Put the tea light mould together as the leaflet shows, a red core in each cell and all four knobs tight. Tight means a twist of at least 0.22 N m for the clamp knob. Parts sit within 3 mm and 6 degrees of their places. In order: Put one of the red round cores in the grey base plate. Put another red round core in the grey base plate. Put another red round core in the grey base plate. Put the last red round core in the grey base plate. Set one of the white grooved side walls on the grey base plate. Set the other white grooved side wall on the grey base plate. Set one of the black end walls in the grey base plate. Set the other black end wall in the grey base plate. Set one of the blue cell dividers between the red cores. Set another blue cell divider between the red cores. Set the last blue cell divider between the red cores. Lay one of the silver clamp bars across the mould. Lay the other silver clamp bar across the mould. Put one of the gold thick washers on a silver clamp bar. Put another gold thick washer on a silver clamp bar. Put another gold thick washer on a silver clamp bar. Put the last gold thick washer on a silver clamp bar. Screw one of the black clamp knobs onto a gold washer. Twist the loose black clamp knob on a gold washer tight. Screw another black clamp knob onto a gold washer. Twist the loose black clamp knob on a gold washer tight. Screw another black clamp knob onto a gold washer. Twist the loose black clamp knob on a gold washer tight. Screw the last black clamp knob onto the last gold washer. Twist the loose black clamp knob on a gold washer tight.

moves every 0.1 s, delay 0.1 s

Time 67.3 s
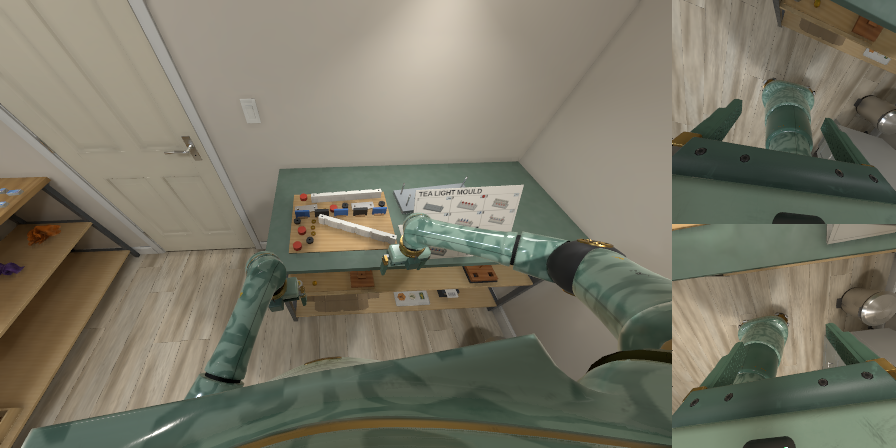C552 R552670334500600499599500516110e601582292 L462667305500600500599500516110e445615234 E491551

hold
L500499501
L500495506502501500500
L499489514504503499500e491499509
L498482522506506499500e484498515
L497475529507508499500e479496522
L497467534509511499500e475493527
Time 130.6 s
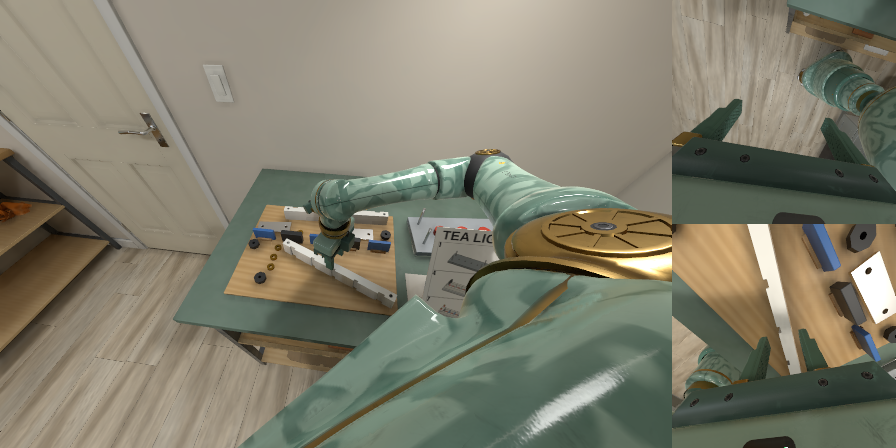C549 R499632329500600500550500586040e570565337 L396570246500600500599500487110e375529178 E463549

R501509500
hold
R501499501500500500500
hold
hold
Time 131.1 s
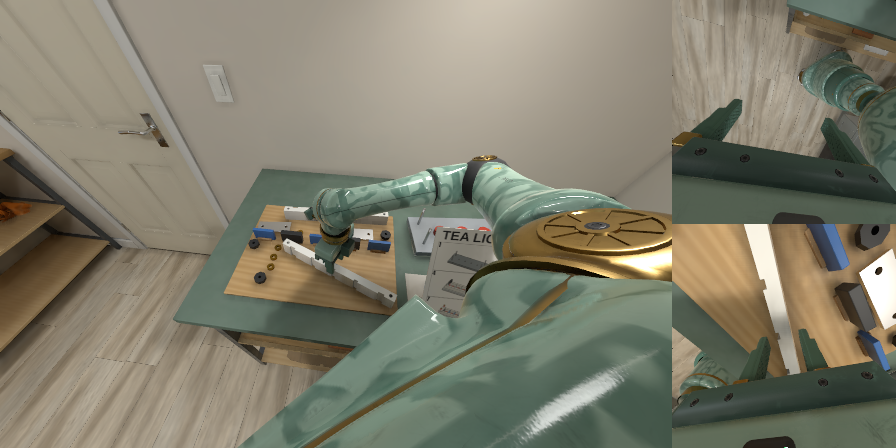C549 R499636330500600500550500586040e570568336 L396570246500600500599500487110e375529178 E463549

R501504499
R502508499
R502513500
R501517500
R500516500
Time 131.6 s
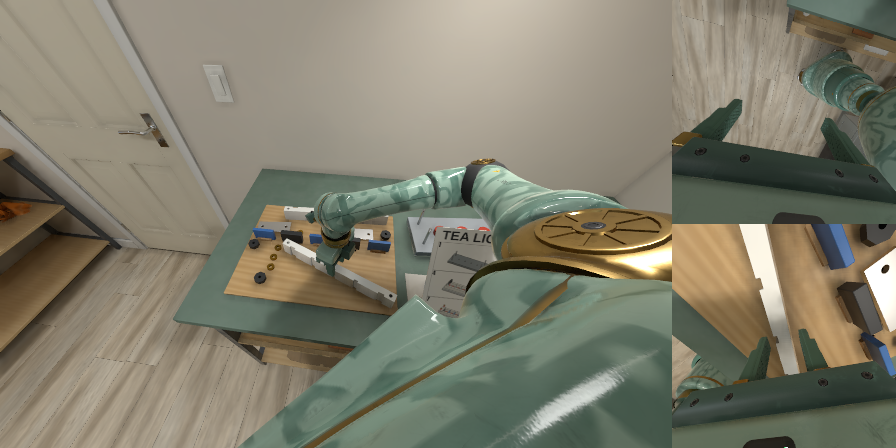C549 R500640330500600499551500586040e570569335 L396570246500600500599500487110e375529178 E463549

R500511500
R500505499
hold
hold
R500500500501500500460
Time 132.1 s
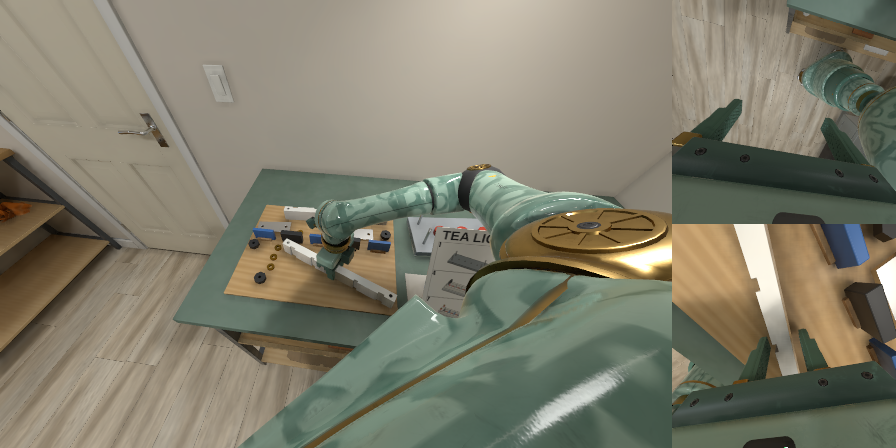C549 R499644329500600500551500586040e570571334 L396570246500600500599500487110e375529178 E463549

hold
R500500500500500500500
hold
hold
hold
R501480500
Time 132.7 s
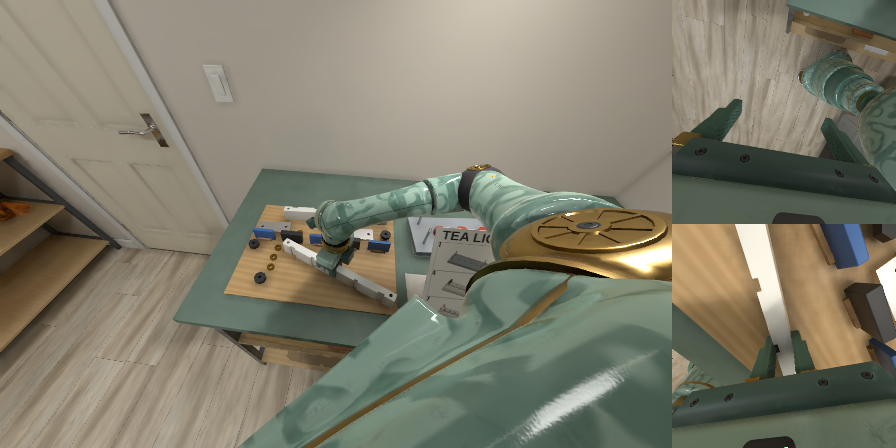C549 R499644330500600500551500586021e570572334 L396570246500600500599500487110e375529178 E463549

R501460500
R500443500
R501437501500499500500
R508444515500494500500
R519460528500490500500
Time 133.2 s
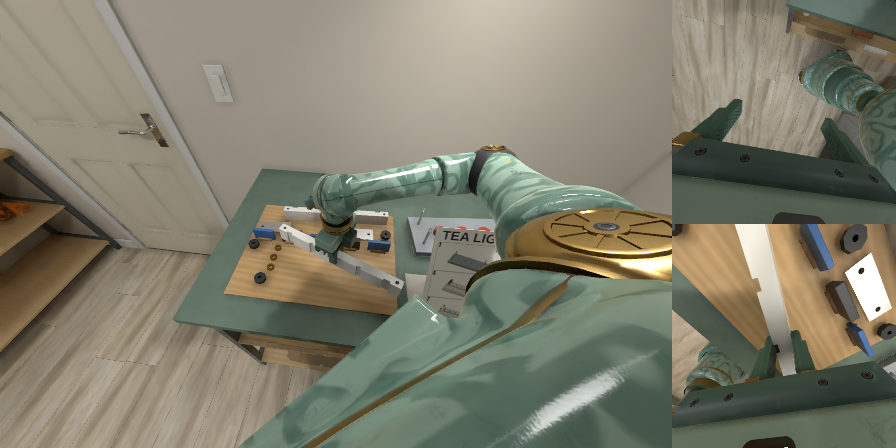C549 R500624330500600500550500586021e572562338 L396570246500600500599500487110e375529178 E463549

R538479531500488500500
R555493527500488500500
R564500521500488500500
R565501518501489500500
R565502517501488499500
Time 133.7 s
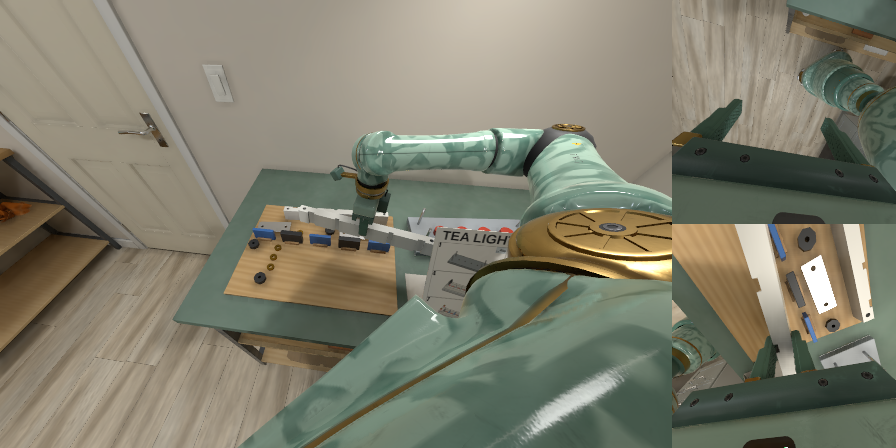C549 R521614344499600499530501595021e592550330 L396570246500600500599500487110e375529178 E463549

R565502517501488499500
R565502518500488499500
R564501519500489499500
R563501520500491499500
R564501521501494499500
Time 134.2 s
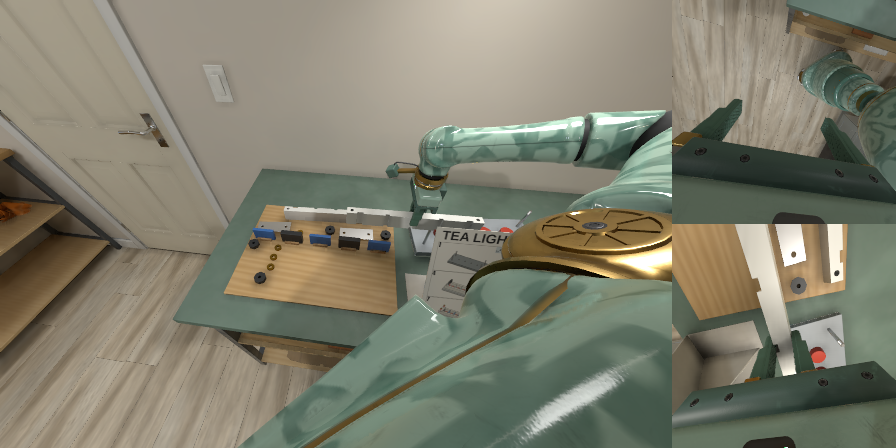C549 R555616354500600500509500600021e610535313 L396570246500600500599500487110e375529178 E463549

R564501521e509490484
R564502522e507497488
R562502522
R560502522
R553501519
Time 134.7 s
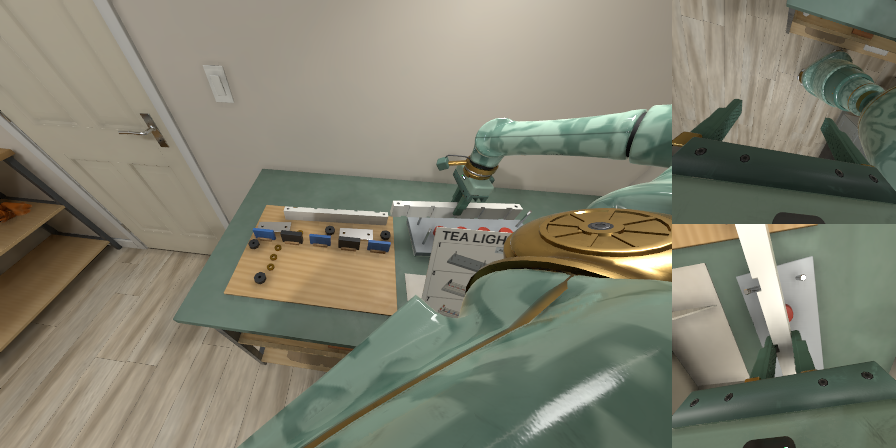C549 R589617365500600500503500600021e615530305 L396570246500600500599500487110e375529178 E463549

R544500516
R532500512
R521500508
R510500504
hold
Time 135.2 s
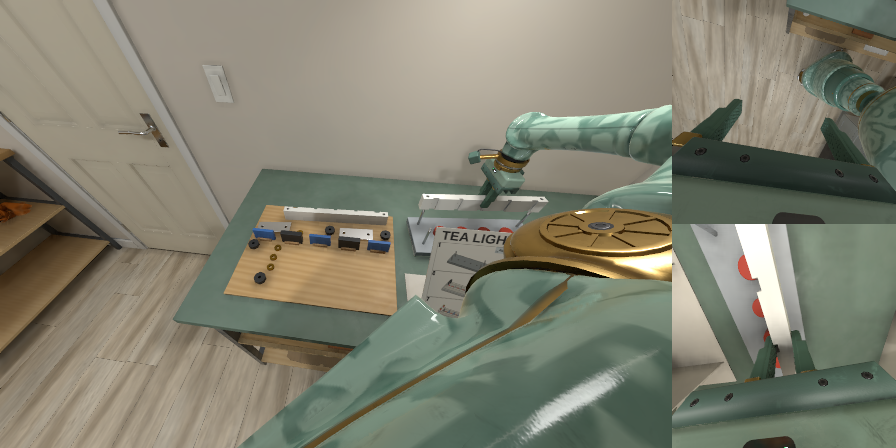C549 R611618373500600500503500600021e614533307 L396570246500600500599500487110e375529178 E463549

hold
R499498499
hold
R500498500500500501500
R500500500
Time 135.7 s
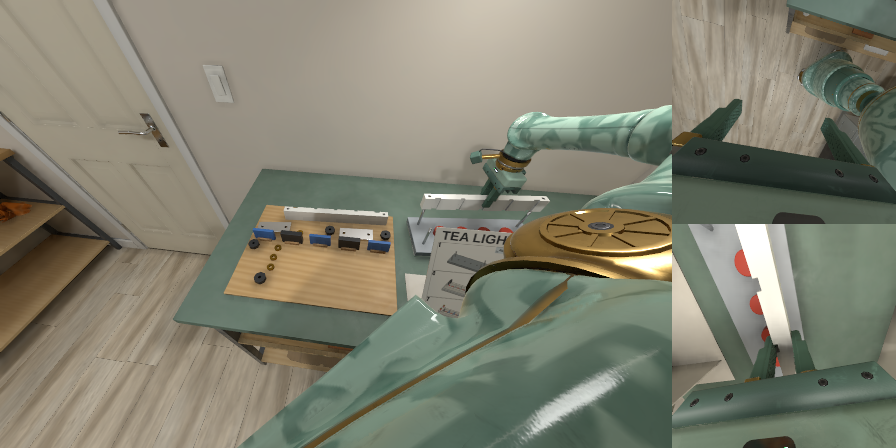C549 R611618374500600500503500600021e614533308 L396570246500600500599500487110e375529178 E463549

R500503501
R500504501499500500500
R500502501
hold
hold
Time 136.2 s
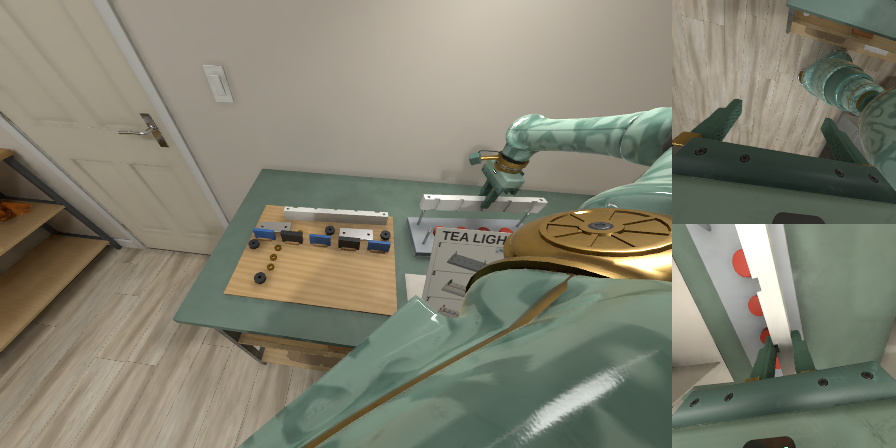C549 R611620374500600499503501600021e613534309 L396570246500600500599500487110e375529178 E463549

hold
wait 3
R500501499
R500504500
R500505500
R500505500
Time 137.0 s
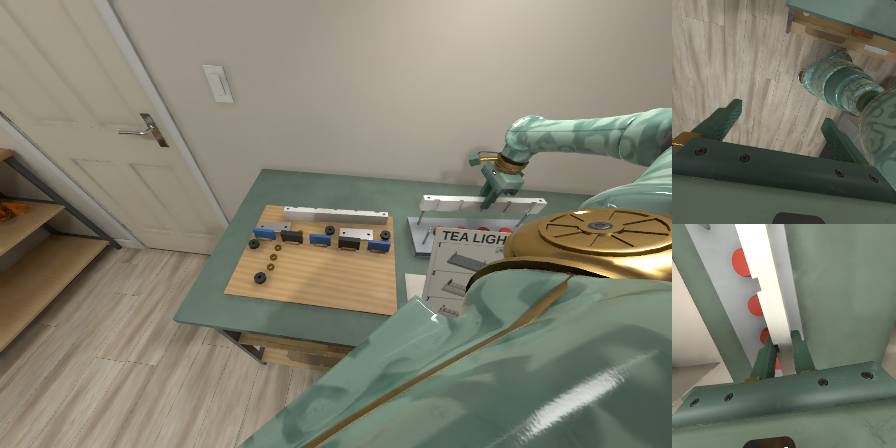C549 R612621374500600499503501600021e613534309 L396570246500600500599500487110e375529178 E463549

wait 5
R500498499
hold
hold
hold
R500499499502500498500
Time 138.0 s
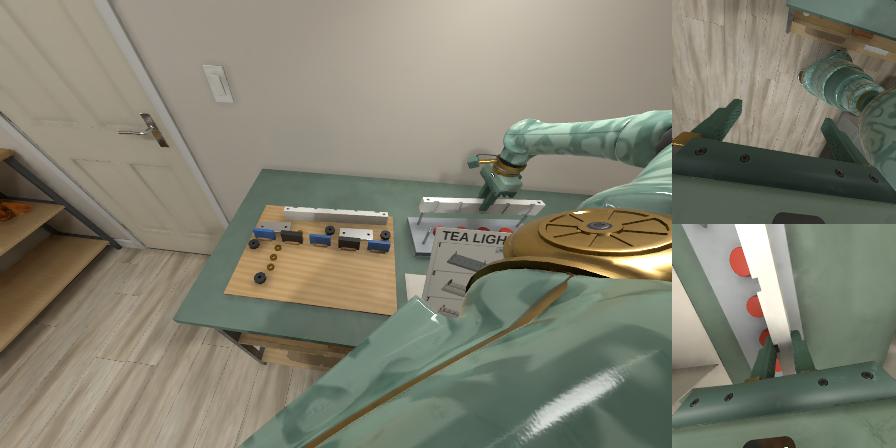C549 R612623374500600499503501600021e612535310 L396570246500600500599500487110e375529178 E463549

R499500498504500497500
R498503498
R499506498
R500508499500500500500
R499507499
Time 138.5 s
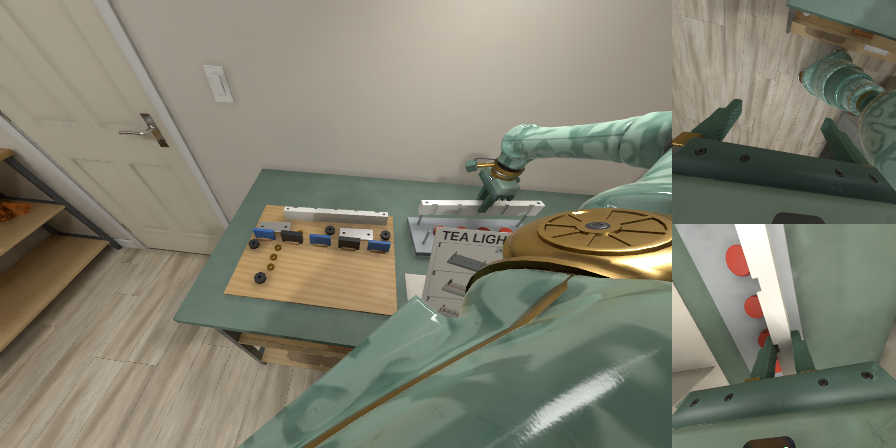C549 R611624374502600503503497600021e613534309 L396570246500600500599500487110e375529178 E463549

R499503499500500500500
R499500499
hold
hold
R500501500497500502500
R501504501496500503500
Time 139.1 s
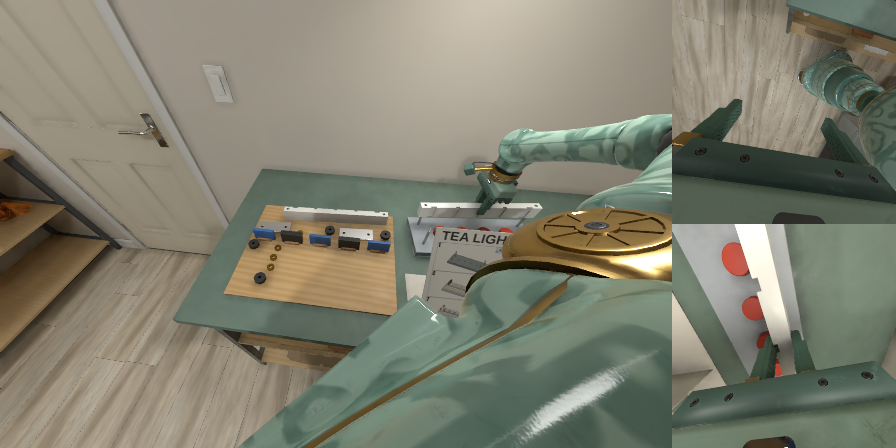C549 R611627374502600503503497600021e613534309 L396570246500600500599500487110e375529178 E463549

R501507501497500502500
R501509500
R500511500
R500512500
R500512500
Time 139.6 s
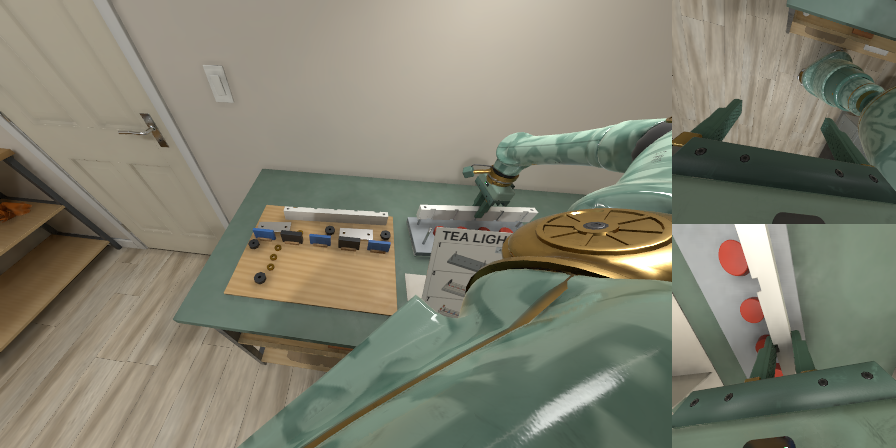C549 R612631374500600499503501600021e610538313 L396570246500600500599500487110e375529178 E463549

R500511500
R500511500
R500511500
R500508500
R500505500
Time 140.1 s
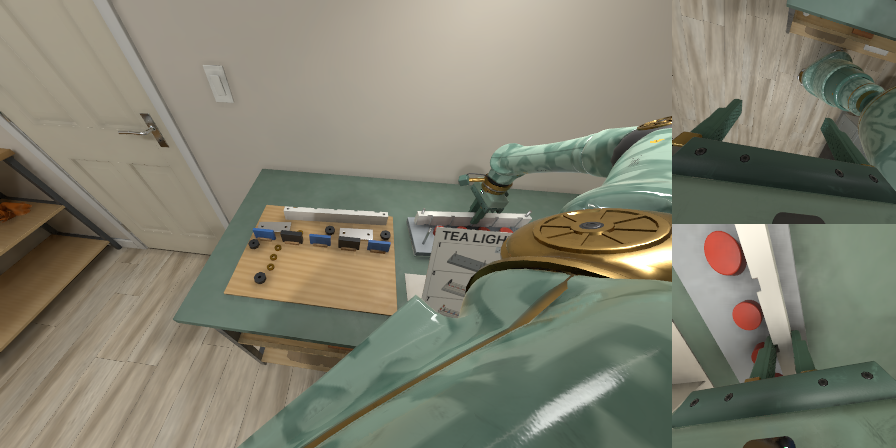C549 R612638374500600499503501600021e608541316 L396570246500600500599500487110e375529178 E463549

hold
R500501500
hold
hold
R500502500500500500513
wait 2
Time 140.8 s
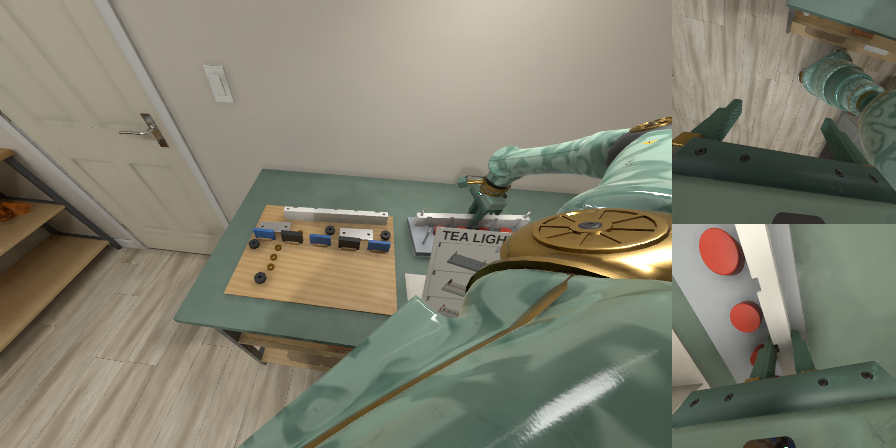C549 R612640374500600499503501600026e608542316 L396571246500600500599500487110e375529178 E463549

hold
R500489499
R500472499
R496457500
R488449500
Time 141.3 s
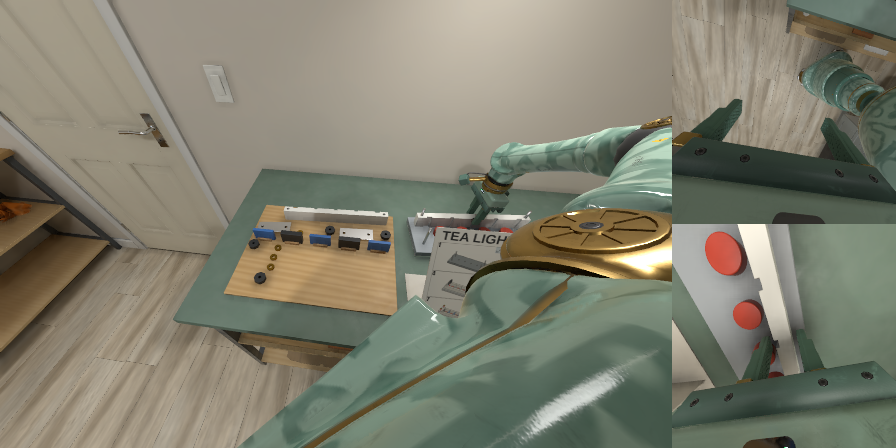C549 R612635374500600499503501600034e609539314 L396570246500600500599500487110e375529178 E463549

R472456502
R454474504
R441490506499501501505
R435498506
R436500505500501500500
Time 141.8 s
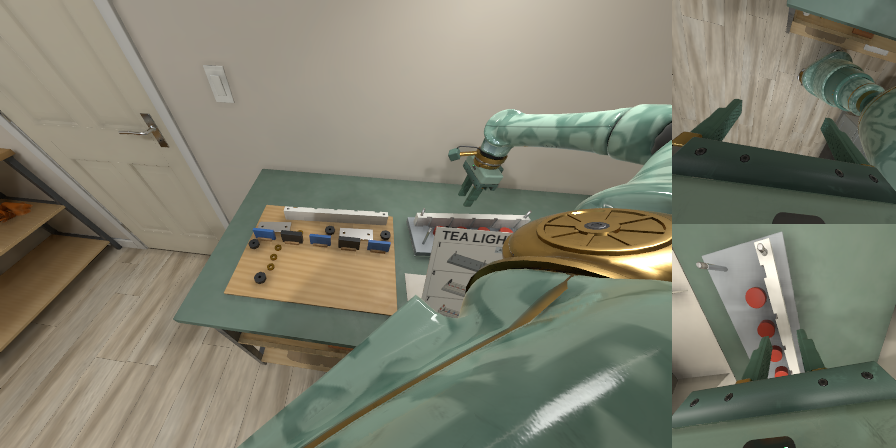C549 R594618376500600499504501600040e611534312 L396571246500600500599500487110e375529178 E463549

R436500505
R437499505
R437499506
R437499506500501501500e472518526
R437500506e468516526
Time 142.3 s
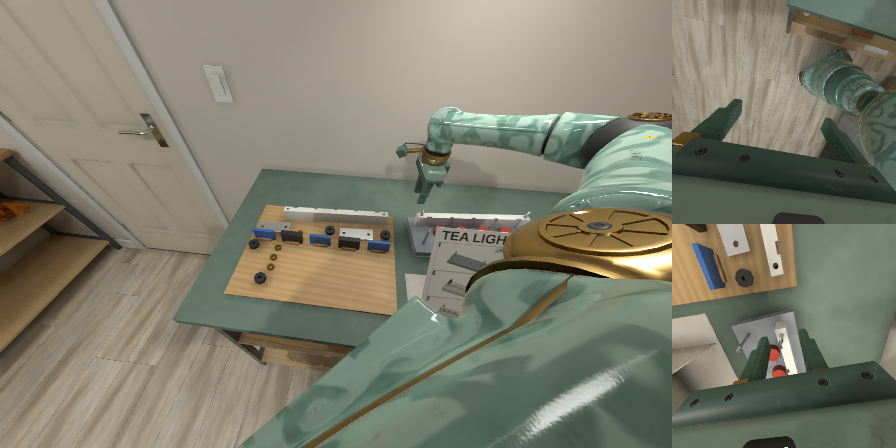C549 R560617379500600500505500600039e602544323 L396570246500600500599500487110e375529178 E463549

R436499506
R437500505500501500500
R437499505
R437499505
R438503505
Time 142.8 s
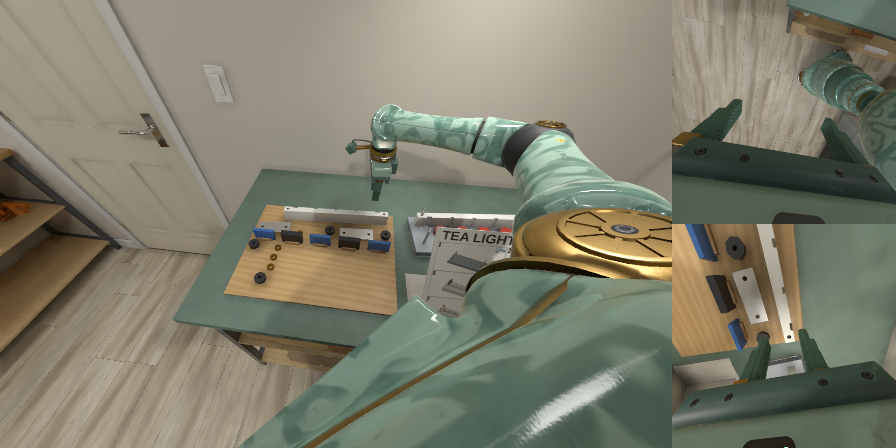C549 R526617382500600499507501600039e581552336 L396570246500600500599500487110e375529178 E463549

R441510505501501500500
R454521504
R474534502
R491538501
R499531501
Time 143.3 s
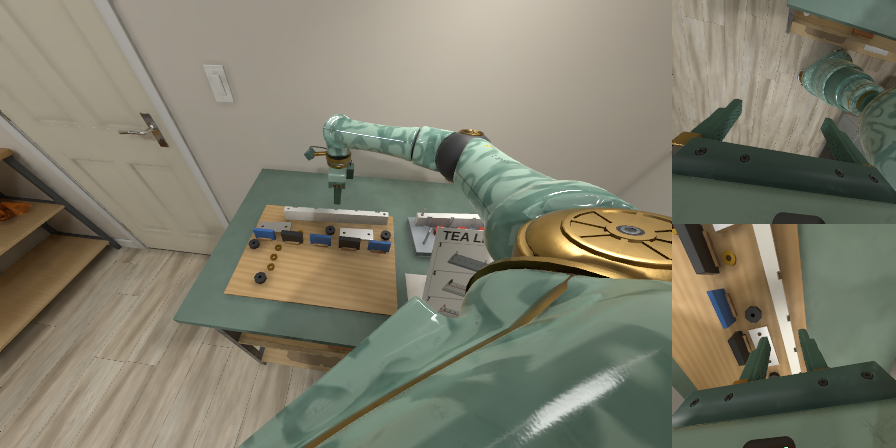C549 R500626384500600500508500600039e558559342 L396570246500600500599500487110e375529178 E463549

R501520500
R501509499
hold
hold
R501500500
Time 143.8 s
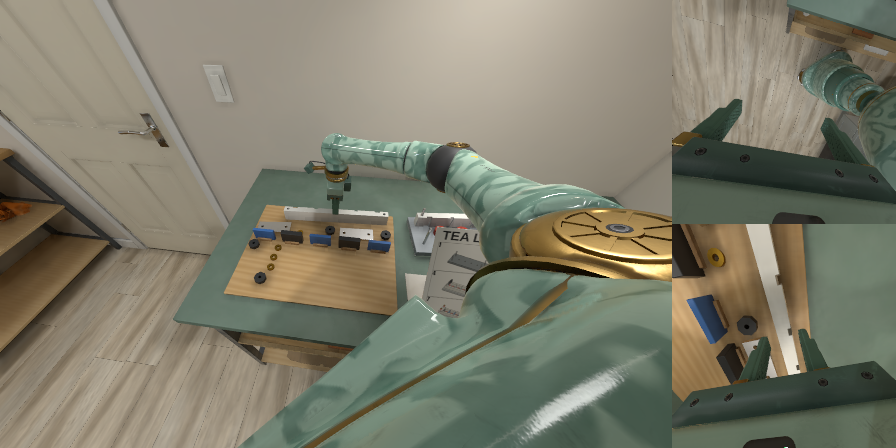C549 R500635384500600500508500600039e556564341 L396570246500600500599500487110e375529178 E463549

R501502500
R500506501
R500509501
R500511500
R500512500500501500500
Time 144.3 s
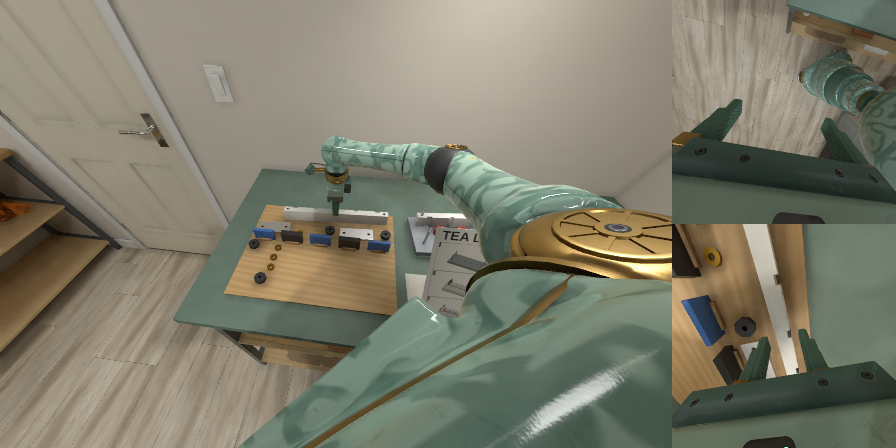C549 R500638384500600500508500600039e555565340 L396570246500600500599500487110e375529178 E463549

R500513500
R500513500500500500500
R500512500
R500508500
hold
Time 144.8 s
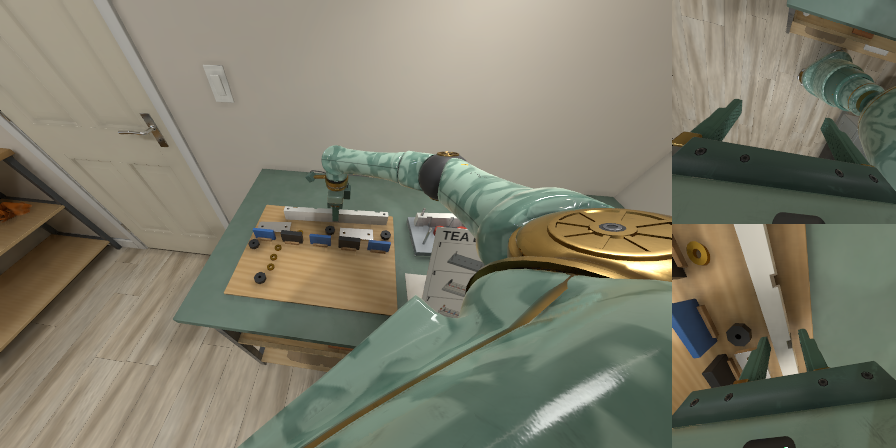C549 R500645384500600500508500600039e552568339 L396570246500600500599500487110e375529178 E463549

hold
R501499500500500500460
hold
R501500500
hold
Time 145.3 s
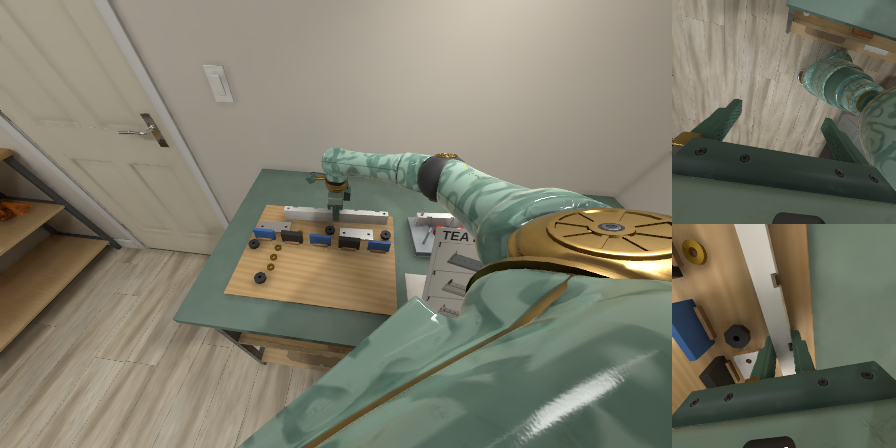C549 R500645384500600500508500600021e552568339 L396570246500600500599500487110e375529178 E463549

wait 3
R500482499
R500462499e512480506
R500445500e514472508
R503438499
R514441495
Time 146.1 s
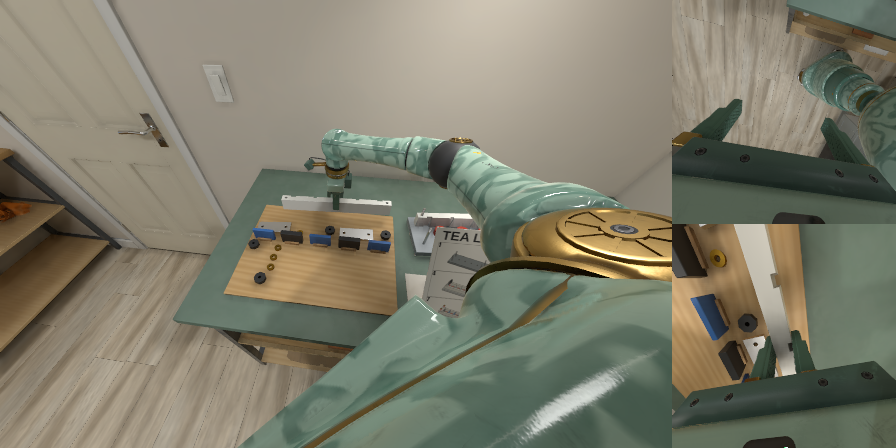C549 R500629384500600500508500600021e556562341 L396570246500600500599500487110e375529178 E463549

R529451491
R546472487500499500500
R557491484
R562501482499499500500
R563501482
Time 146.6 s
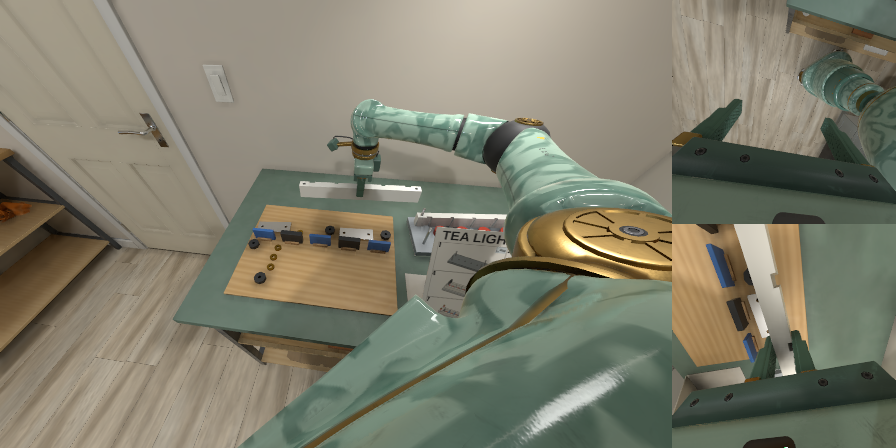C549 R520614379500600501507499600021e577552338 L396570246500600500599500487110e375529178 E463549

R563501482
R562502482
R562502482500499500500
R563501482
R563501482
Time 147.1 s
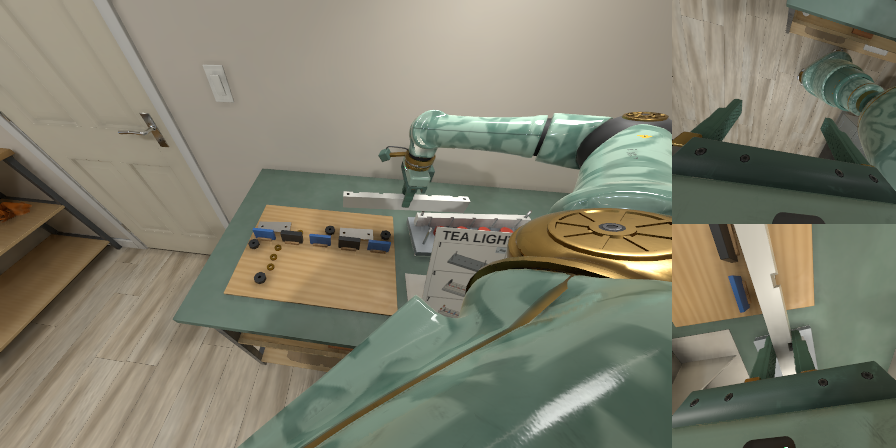C549 R553616369499600500505500600021e602543322 L396570246500600500599500487110e375529178 E463549

R562502482500500499500
R561502482e521480467
R561502482500499499500
R561502483
R559502483
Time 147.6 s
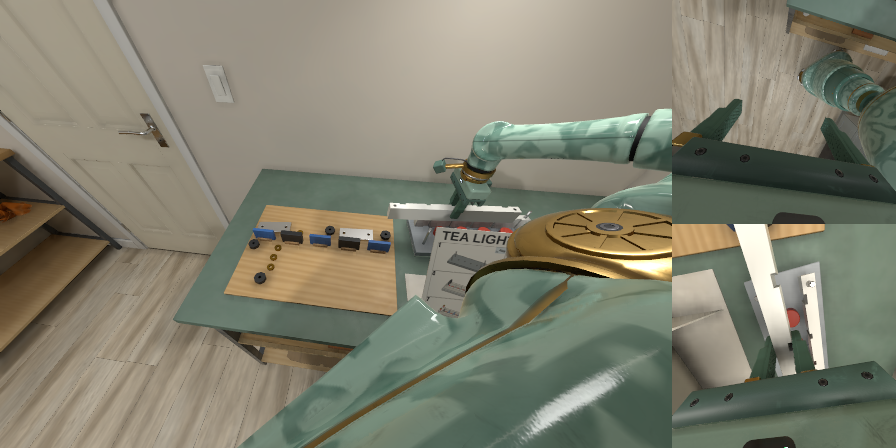C549 R586618360499600500504500600021e616531304 L396571246500600500599500487110e375529178 E463549

R552501485
R542500488500500500500
R531500491
R521500494
R511499497500500499500
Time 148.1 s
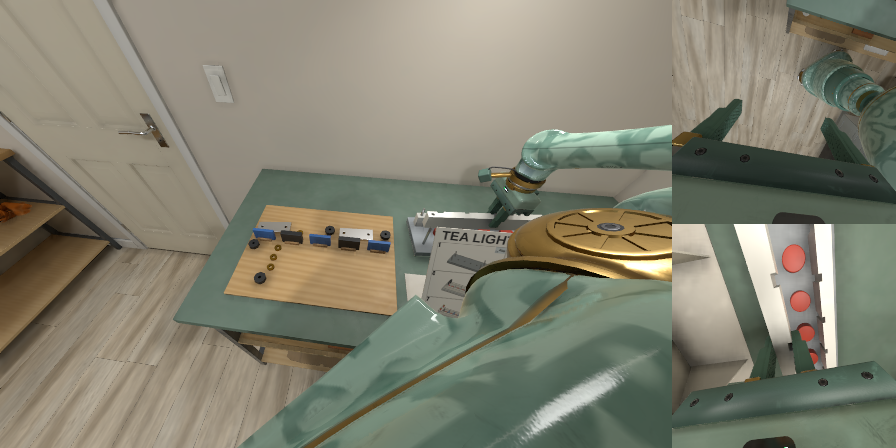C549 R609619354499600500504500600021e620526293 L396571246500600500599500487110e375529178 E463549

hold
hold
hold
R499501499
R500503499
R500505500
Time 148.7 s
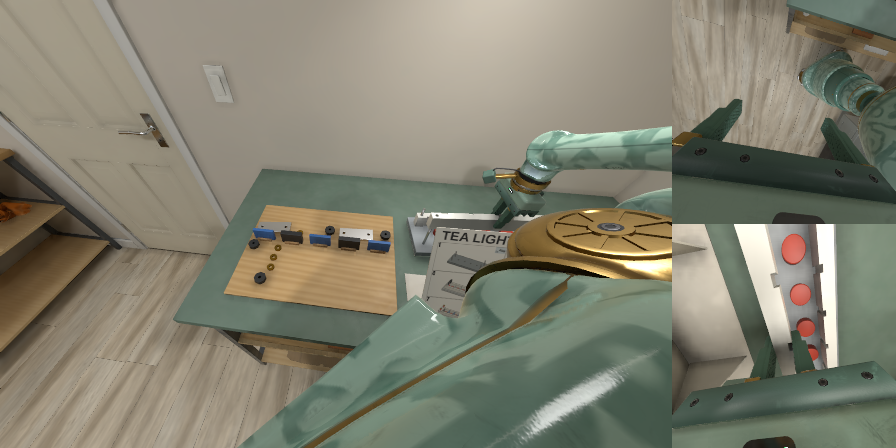C549 R611619353500600500504500600021e620526292 L396571246500600500599500487110e375529178 E463549

R500506500
R499506500
R500505500
R500503499
hold
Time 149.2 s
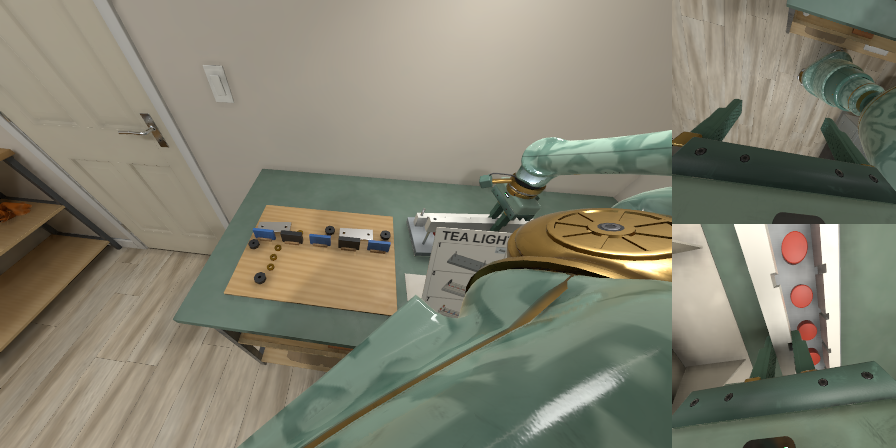C549 R611623354500600500504500600021e620527294 L396571246500600500599500487110e375529178 E463549

hold
hold
R499499499502500498500e502502495
R498500498504500497500e502500494
R498502498
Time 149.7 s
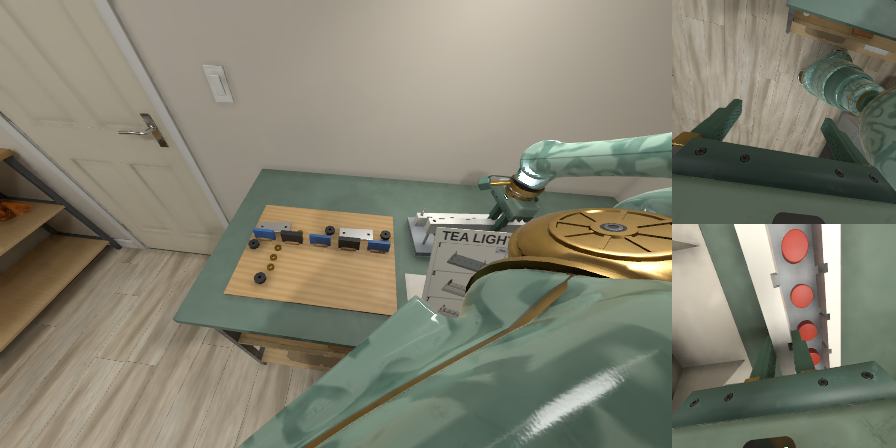C549 R611623353502600502503498600021e620527293 L396570246500600500599500487110e375529178 E463549

R499505499501500500500
R499508499
R499508499
hold
R498501498
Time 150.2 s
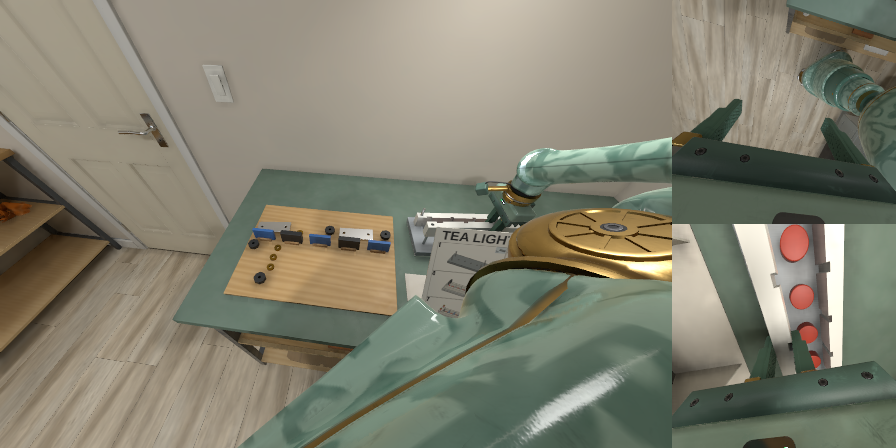C549 R611627353502600504503495600021e620528294 L396570246500600500599500487110e375529178 E463549

hold
hold
R499501499497500501500
R500504500495500503500
R500507500
R500510500
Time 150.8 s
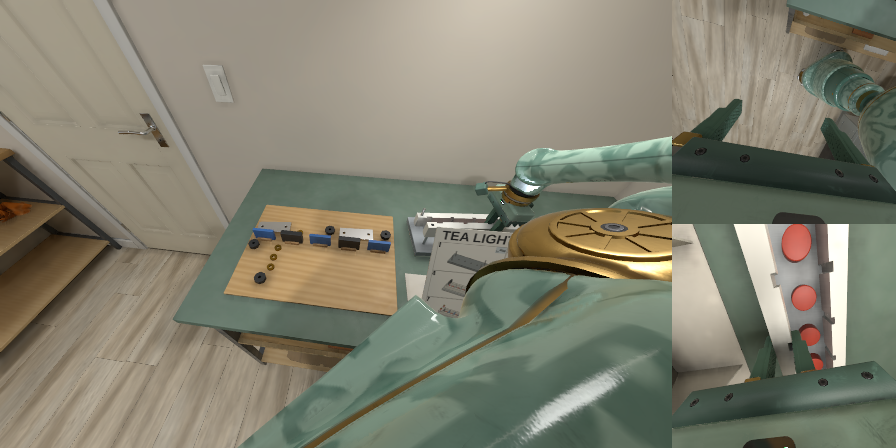C549 R611628353500600500503500600021e619529296 L396570246500600500599500487110e375529178 E463549

R500512500
R500512500
R500511500
R500511500
R500511499
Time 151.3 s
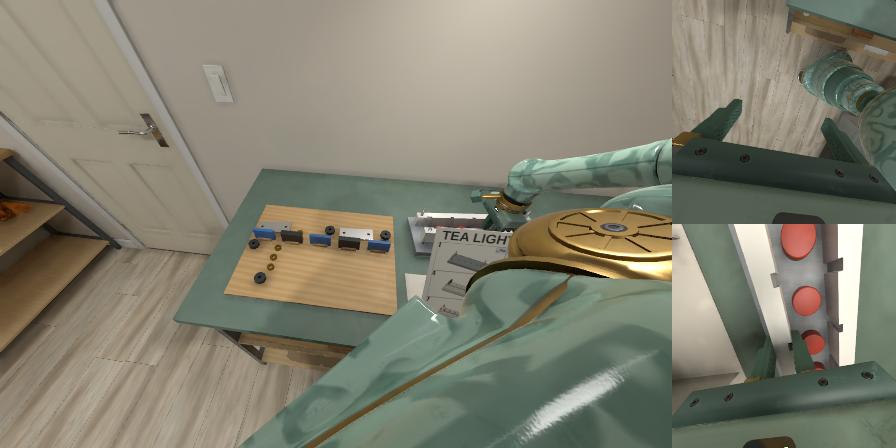C549 R611635354500600500503500600021e618532299 L396570246500600500599500487110e375529178 E463549

R500511500
R500508500
R500505500
hold
hold
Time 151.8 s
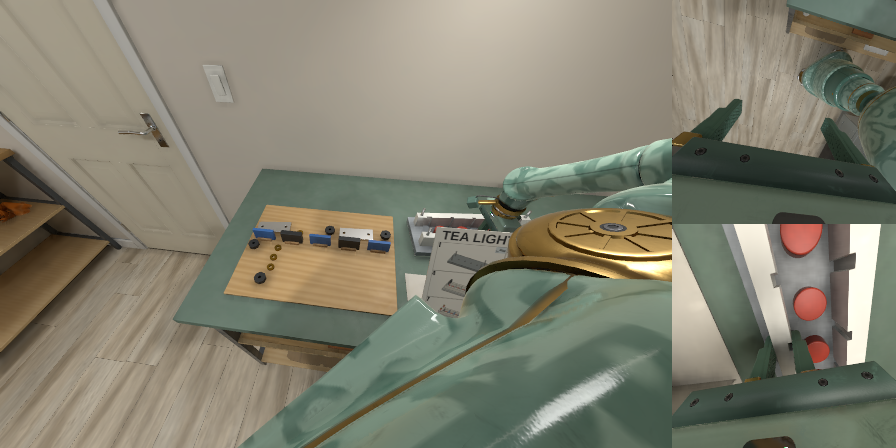C549 R611640354500600500503500600022e617534302 L396570246500600500599500487110e375529178 E463549

hold
R500501500500500500513
hold
hold
hold
R500497499
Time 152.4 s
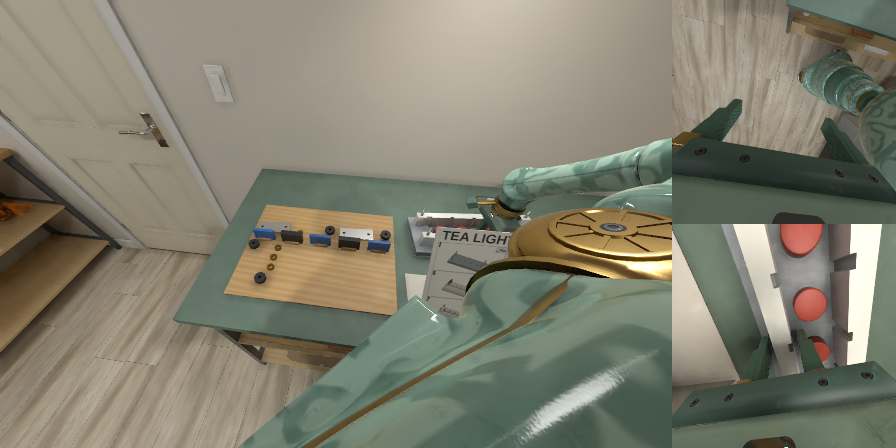C549 R611640354500600500503500600035e617534303 L396570246500600500599500487110e375529178 E463549

R500481499
R498462499
R490450499e508483477
R478449500e506485480
R459465502
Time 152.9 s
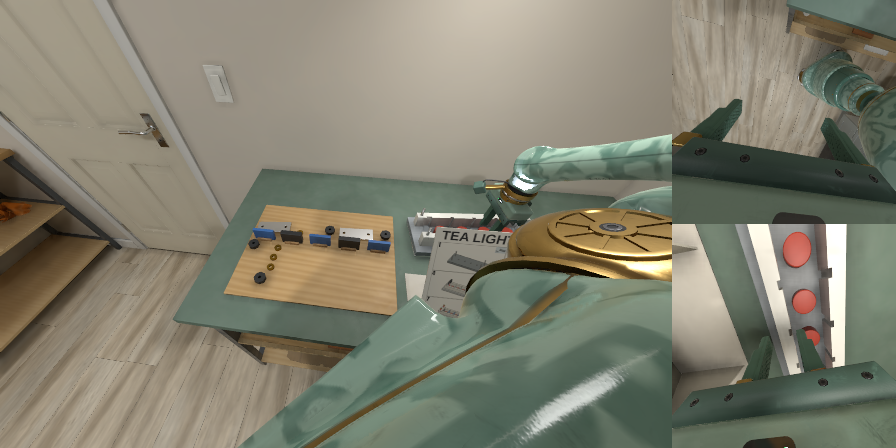C549 R608624354500600501503499600035e619529296 L396570246500600500599500487110e375529178 E463549

R443485503499501500500
R434496504
R433499503499501501500
R433499502500501501500
R434499502500501500500
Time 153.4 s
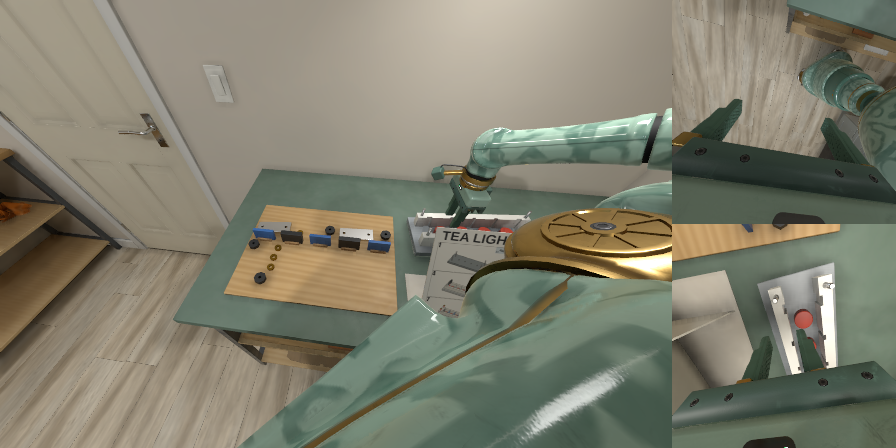C549 R577618355500600500505500600035e617528302 L396571246500600500599500487110e375529178 E463549

R433500503500501500500
R433500504
R434500503500501501500
R434499503500502501500
R434499503e458527535
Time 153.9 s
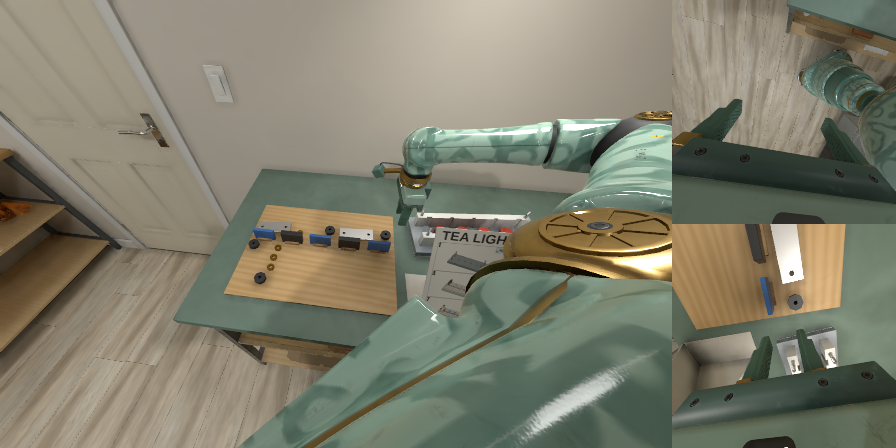C549 R542618357500600500507500600035e605542320 L396570246500600500599500487110e375529178 E463549

R434499503500501500500e452522534
R434499503
R434499503500501500500
R434499503
R434500502500501501500
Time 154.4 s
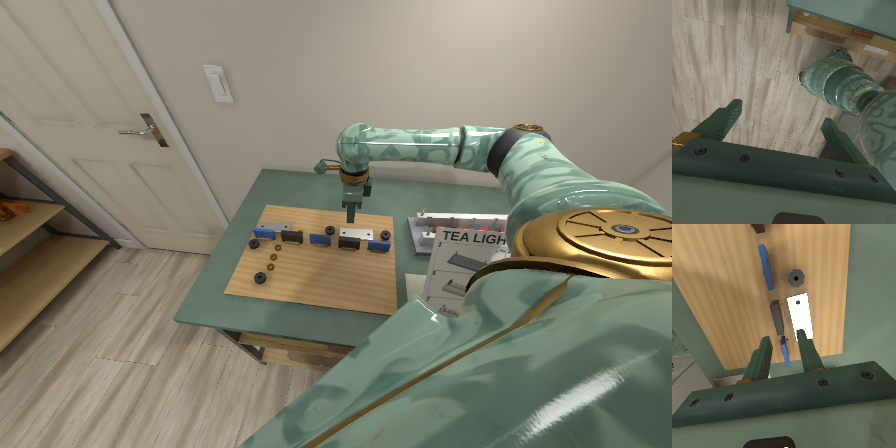C549 R506617358500600500509500600035e579554337 L396570246500600500599500487110e375529178 E463549

R434499502
R435500503501501501500
R437506503
R442514503501501500500
R461528502
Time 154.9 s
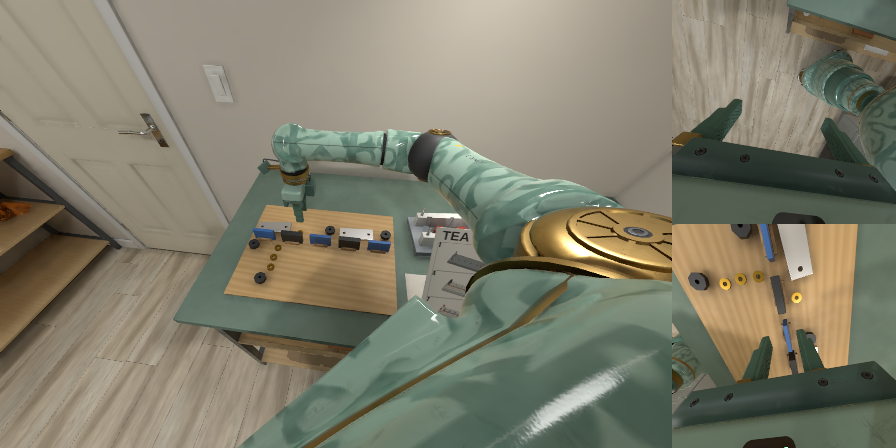C549 R472619360500600500511500599035e545558343 L396570246500600500599500487110e375529178 E463549

R481539502501501501500
R495538501
R501528501
R502516501
hold
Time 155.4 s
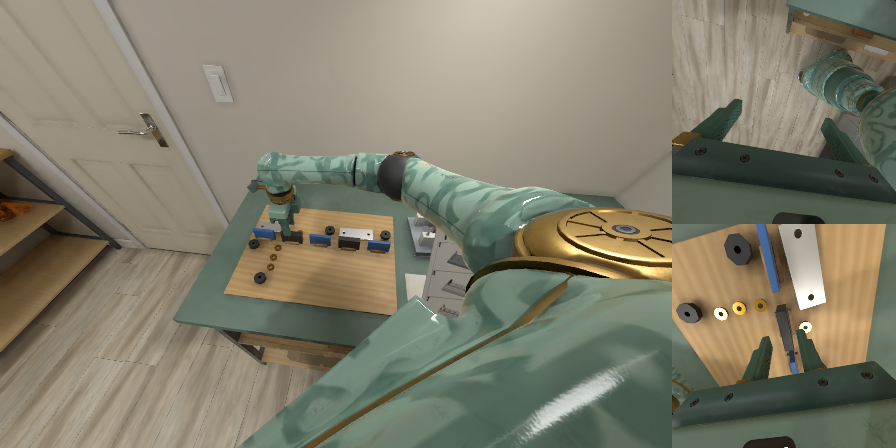C549 R464635360500600500512500599035e531567338 L396570246500600500599500487110e375529178 E463549

hold
hold
hold
hold
R501504500500501500500
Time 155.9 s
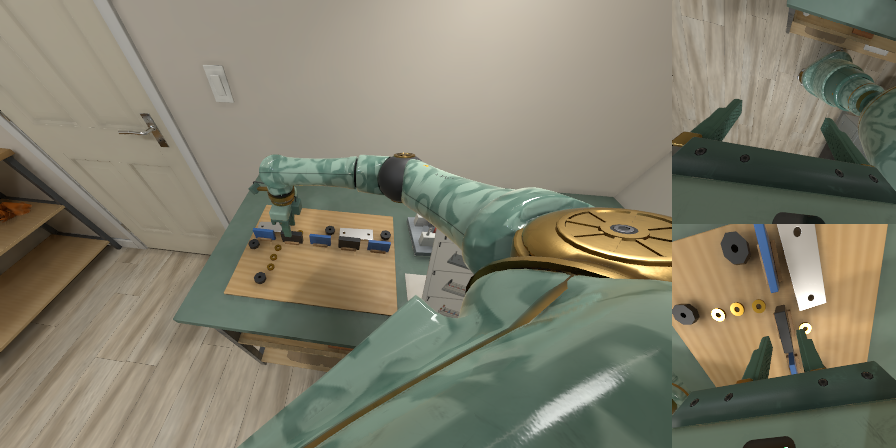C549 R464636360500600500512500599035e532568338 L396570246500600500599500487110e375529178 E463549

R502508501
R501513501500501500500
R500517500
R500516500
R500511499
